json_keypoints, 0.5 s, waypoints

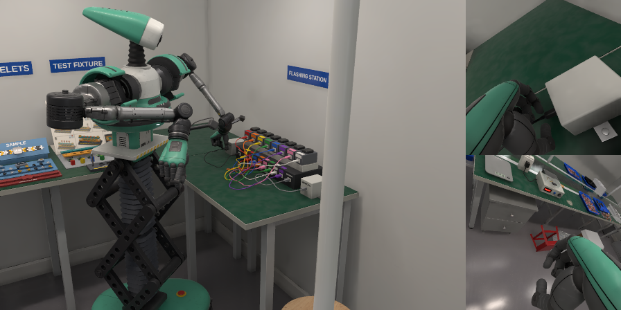R 375 -364 251, 0 0 -100, 26 -97 0, 8, tips 17 30 106, 18 64 108, 6 43 74, -10 40 66, -21 39 60. L 100 621 31, 10 12 -99, 81 -59 1, 8, tips 18 -31 107, 18 -64 107, 6 -44 72, -10 -41 62, -22 -40 57. Base. Camera 966 -1440 763, -35 88 -32, 93 37 0
{"right": {"points": [375.5, -363.5, 370.5, 371.6, -350.2, 250.5, 378.9, -377.7, 250.6], "thumb": [17.3, 30.2, 106.3], "index": [17.6, 64.2, 107.8], "middle": [6.5, 43.2, 73.8], "ring": [-10.3, 40.2, 65.8], "little": [-21.2, 38.9, 59.7]}, "left": {"points": [88.0, 606.7, 149.2, 111.1, 612.4, 30.7, 88.3, 628.9, 30.4], "thumb": [17.6, -30.7, 107.3], "index": [17.8, -63.6, 107.4], "middle": [5.9, -44.1, 72.1], "ring": [-9.9, -41.4, 62.1], "little": [-21.7, -39.6, 57.3]}, "base": [0.0, 0.0, 0.000]}

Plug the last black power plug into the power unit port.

{"right": {"points": [375.5, -363.7, 370.4, 371.5, -350.3, 250.4, 378.8, -378.0, 250.5], "index": [17.5, 64.1, 108.1], "middle": [6.4, 43.1, 73.1], "ring": [-10.3, 40.3, 65.7], "little": [-20.8, 38.9, 59.8]}, "left": {"points": [76.8, 592.0, 168.0, 99.5, 596.1, 49.2, 74.2, 613.3, 48.9], "thumb": [17.7, -28.4, 106.7], "index": [17.6, -65.4, 107.8], "middle": [6.3, -44.0, 74.6], "ring": [-9.9, -41.4, 64.6], "little": [-21.5, -39.7, 58.6]}, "base": [-0.1, -0.1, 0.000]}
